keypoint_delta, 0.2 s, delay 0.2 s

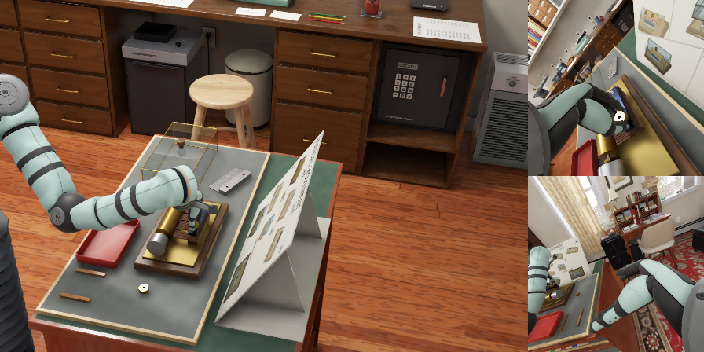R -531 881 825, 49 41 76, 81 11 -58, 81, tips 13 -10 103, 18 89 104, 3 90 105. L -127 994 1191, 0 100 0, -12 0 -99, 15, tips 12 -25 105, 19 -52 105, 4 -53 105. Base. Camera 1894, 2 58 81, 100 -4 0

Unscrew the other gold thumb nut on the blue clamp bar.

R500500500500500499500500499 L500499500498501515500501486t501498499i500501500m500500500 B500500500
